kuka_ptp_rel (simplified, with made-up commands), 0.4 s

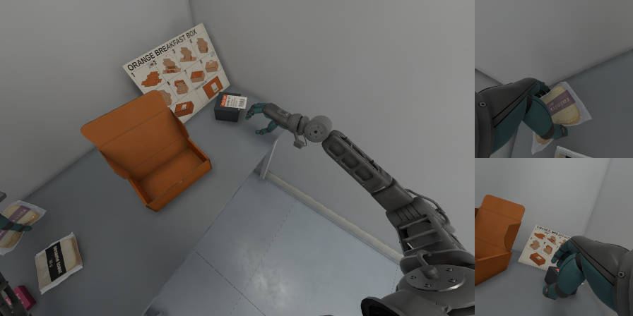R joints 7 51 -8 110 81 -30 -12, 583 -259 944, 44 51 -74, 75 25 61, 50, tips 15 14 124, 21 79 125, 4 79 126, -13 80 121. L joints 24 33 8 98 6 -99 34, 550 529 912, -5 1 -100, -67 -74 2, 87, tips 20 -13 125, 21 -115 119, 4 -115 121, -12 -116 117. Torso joints 288. Base. Camera 220 -27 1435, 45 -20 -87, -41 -91 0

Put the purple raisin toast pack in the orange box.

R: PTP_REL {A1 -0.05, A2 0.01, A3 0.02, A4 0.04, A5 -0.01, A6 0.01, A7 0.02}
R: GRIP(49.9)
L: PTP_REL {A1 -5.86, A2 0.78, A3 2.04, A4 10.57, A5 13.68, A6 1.85, A7 -15.36}
L: GRIP(71.4)
